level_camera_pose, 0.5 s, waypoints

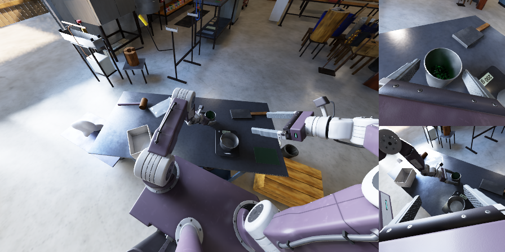R 306 433 300, -52 65 55, 74 3 67, 110. L 156 794 601, 60 62 51, 65 0 -76, 110. Camera 1651, 0 84 55, 100 0 0
R577608325448565555574503567110 L539699400560562551565500424110

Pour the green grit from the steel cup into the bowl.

L542702403560562551565500424046
